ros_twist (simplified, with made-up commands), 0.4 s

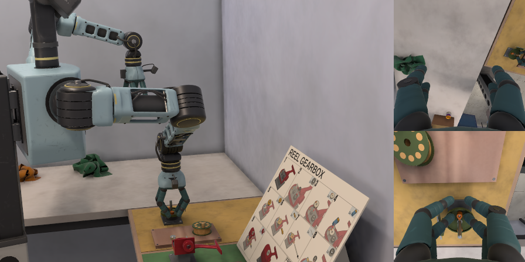R 400 29 45, 0 0 -100, -97 25 0, 17, tips 19 -17 131, 19 16 131, -19 16 131, -19 -17 131. L 426 410 330, 0 0 -100, 0 -100 0, 112, tips 19 66 131, 19 -66 131, -19 -66 131, -19 66 131. Base. Camera -215 -1522 679, 40 89 -22, 91 -42 -3

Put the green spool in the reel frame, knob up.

right_twist: {linear: {x: 0.020, y: -0.054, z: 0.110}, angular: {x: 0.00, y: 0.00, z: 0.68}}
right_gripper: {position: 0.028}
right_thumb: {thumb_x: 0.000, thumb_y: -0.013, thumb_z: 0.000}
right_index: {index_x: 0.000, index_y: 0.011, index_z: 0.000}
right_middle: {middle_x: 0.000, middle_y: 0.013, middle_z: 0.000}
right_ring: {ring_x: 0.000, ring_y: -0.005, ring_z: -0.001}
left_twist: {linear: {x: 0.000, y: 0.000, z: 0.000}, angular: {x: 0.00, y: 0.00, z: 0.00}}
left_gripper: {position: 0.112}
left_thumb: {thumb_x: 0.000, thumb_y: 0.000, thumb_z: 0.000}
left_index: {index_x: 0.000, index_y: 0.000, index_z: 0.000}
left_middle: {middle_x: 0.000, middle_y: 0.000, middle_z: 0.000}
left_ring: {ring_x: 0.000, ring_y: 0.000, ring_z: 0.000}
cmd_vel: {linear: {x: 0.000, y: 0.000}, angular: {z: 0.000}}
